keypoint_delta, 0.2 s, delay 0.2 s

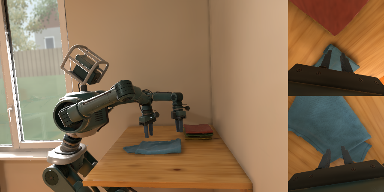R 8 371 1263, 2 100 3, -61 4 -79, 33. L 202 371 1321, 2 99 -15, 36 -15 -92, 29. Base. Camera 451, -1 11 99, 100 6 0

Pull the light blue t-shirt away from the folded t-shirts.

R481516541486501504510499490 L499512508485498492509500498 B500500500
